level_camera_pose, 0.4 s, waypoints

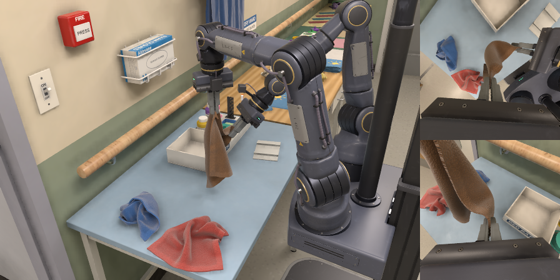R 49 626 1118, -67 73 -13, -27 -7 96, 3. L -9 485 1018, 0 100 0, 96 0 29, 4. Base. Camera 830, -2 50 86, 100 4 0
R512656529433573487473493596003 L498621505500600500596500529004 B500500500

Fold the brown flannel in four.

R522653530450584479458497591000 L504625501500600499600500509000
